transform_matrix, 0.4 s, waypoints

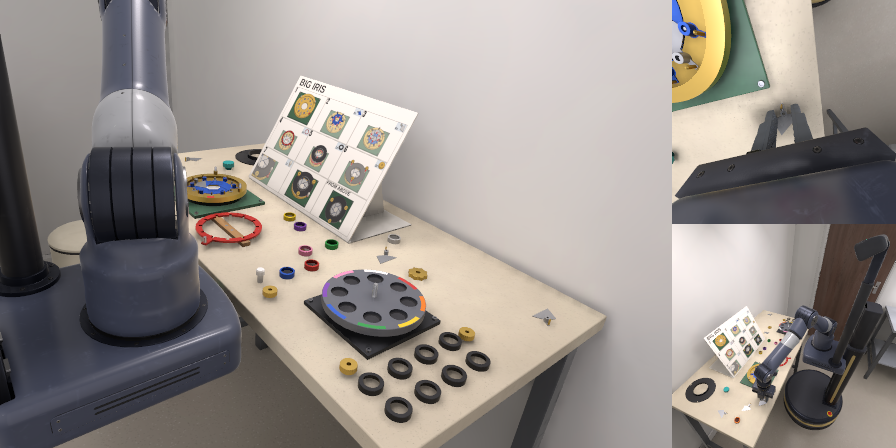R 267 558 17, 0 0 -100, -100 -5 0, 22. Base. Camera -108 -571 468, 59 68 -43, 78 -62 9
matrix: 0.054 -0.999 0.001 0.267 -0.999 -0.054 -0.004 0.558 0.004 -0.001 -1.000 0.017; gripper: 0.022
base: 0.000 0.000 0.000

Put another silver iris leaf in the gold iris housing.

matrix: 0.054 -0.999 0.002 0.267 -0.999 -0.054 -0.003 0.558 0.003 -0.001 -1.000 0.015
